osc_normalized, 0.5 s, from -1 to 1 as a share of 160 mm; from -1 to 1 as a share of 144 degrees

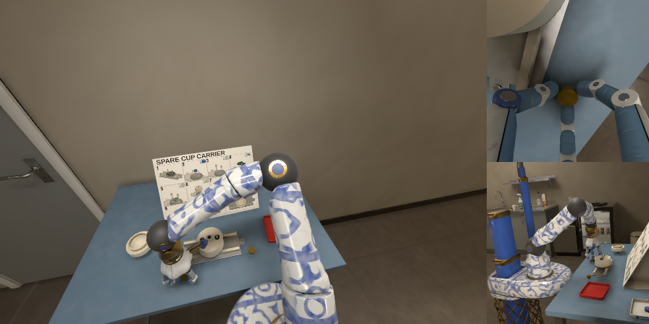R 287 304 20, 0 0 -100, -100 8 0, 25, tips 0 -21 146, 18 10 146, -17 10 146. Base. Camera 26 139 679, 79 -11 -60, -14 -99 0

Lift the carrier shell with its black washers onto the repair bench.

[0.000, 0.001, 0.085, 0.000, 0.000, -0.007, 0.31, 0.000, -0.086, 0.001, 0.068, 0.043, 0.000, -0.075, 0.044, 0.000, 0.000, 0.000, 0.000]
